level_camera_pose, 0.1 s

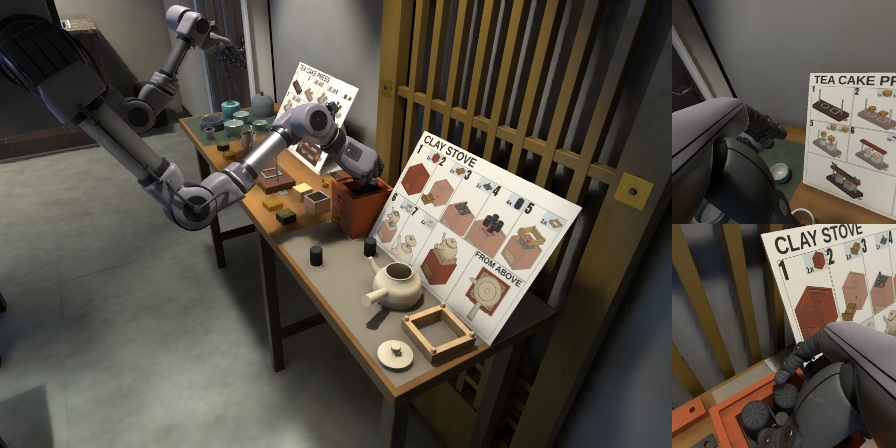R 75 492 1004, 15 83 54, 91 10 -40, 28, tips 15 16 125, 23 76 126, 5 44 74, -11 40 66, -27 38 59. L -335 351 1489, 39 92 3, -22 12 -97, 96, tips 15 12 123, 26 -105 124, 5 -106 125, -16 -106 122, -40 -102 103. Base. Camera 646, 0 54 84, 100 0 0
R519623501515583554591510460028t500500500i500500500m500500500r500500500l500500500 L416588622539592503478512403096t500500500i500500500m500500500r500500500l500500500 B500500500

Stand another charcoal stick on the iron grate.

R517620492524580554584510447028t500499500
